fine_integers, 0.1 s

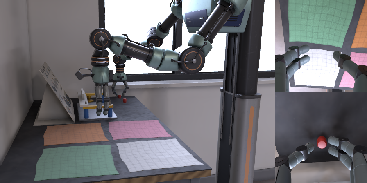R 348 -695 32, 0 1 -100, 100 -1 0, 27, tips 0 -22 145, 12 22 146, -12 22 146. L 566 236 177, 1 0 -100, 5 -100 0, 45, tips 0 32 145, 12 -31 147, -12 -30 146. Base. Camera 656 1197 426, -22 -96 -19, -98 22 1
34764,-69488,3197,-22280,-22059,-114,2708,0,-2246,14472,1151,2161,14596,-1152,2182,14610,56581,23640,17713,-31400,-757,-108,4489,0,3167,14536,1151,-3055,14656,-1152,-3009,14642,0,0,0

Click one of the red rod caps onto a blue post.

34669,-69431,2094,-22289,-22071,-63,3202,0,-2534,14557,1152,2413,14647,-1151,2432,14661,56566,23644,17711,-31411,-757,-103,4494,0,3208,14494,1152,-3077,14647,-1151,-3005,14634,0,0,1
